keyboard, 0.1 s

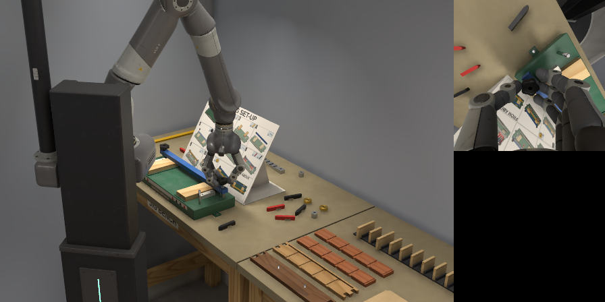R -9 941 1905, -2 100 2, -99 -2 13, 31, tips 0 -27 176, 30 21 177, 0 28 179, -30 20 177. Base. Camera 1053, 0 40 91, 100 0 0

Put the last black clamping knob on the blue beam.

> f1 x16
